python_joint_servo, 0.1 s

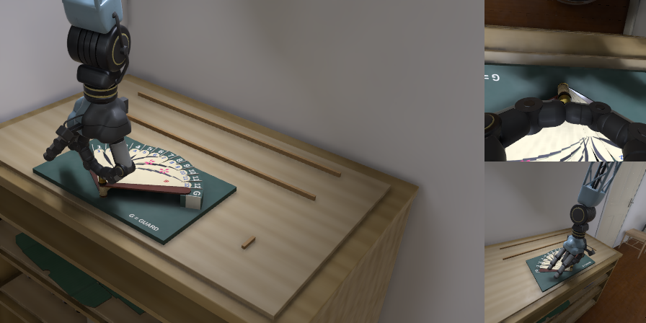R joints 20 38 14 132 -27 13 -76, 521 -42 850, -1 5 -100, -7 100 5, 0, tips 0 -11 155, 30 119 162, 0 7 157, -30 118 163. Torso joints 559. Camera -65 -796 1472, 69 49 -52, 61 -79 7
arm.servo_j([0.345, 0.667, 0.252, 2.299, -0.475, 0.230, -1.320])
arm.gripper.move(0.000)
arm.move_thumb(0.000, -0.011, 0.155)
arm.move_index(0.030, 0.119, 0.162)
arm.move_middle(0.000, 0.007, 0.157)
arm.move_ring(-0.030, 0.118, 0.163)
torso.move(0.559)

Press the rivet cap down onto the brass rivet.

arm.servo_j([0.326, 0.695, 0.230, 2.293, -0.484, 0.207, -1.311])
arm.move_thumb(0.000, 0.005, 0.147)
arm.move_index(0.030, 0.111, 0.168)
arm.move_middle(0.000, -0.019, 0.140)
arm.move_ring(-0.030, 0.110, 0.169)
torso.move(0.558)
